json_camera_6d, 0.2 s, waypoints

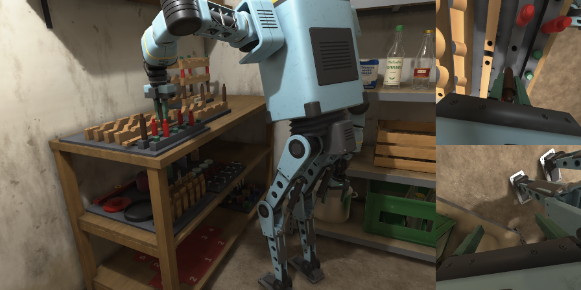R 608 293 1481, -10 95 29, -96 -1 -30, 110. L -214 -111 1084, 5 95 32, 89 10 -45, 21. Base. Camera 1172, -4 -95 -32
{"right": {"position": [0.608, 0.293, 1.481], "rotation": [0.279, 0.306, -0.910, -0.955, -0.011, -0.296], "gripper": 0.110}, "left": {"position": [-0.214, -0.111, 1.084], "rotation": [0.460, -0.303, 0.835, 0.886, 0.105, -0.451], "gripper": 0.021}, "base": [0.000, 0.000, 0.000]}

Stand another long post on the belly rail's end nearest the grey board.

{"right": {"position": [0.607, 0.293, 1.481], "rotation": [0.274, 0.308, -0.911, -0.957, -0.011, -0.291], "gripper": 0.110}, "left": {"position": [-0.216, -0.142, 1.084], "rotation": [0.466, -0.300, 0.832, 0.884, 0.121, -0.452], "gripper": 0.001}, "base": [0.000, 0.000, 0.000]}
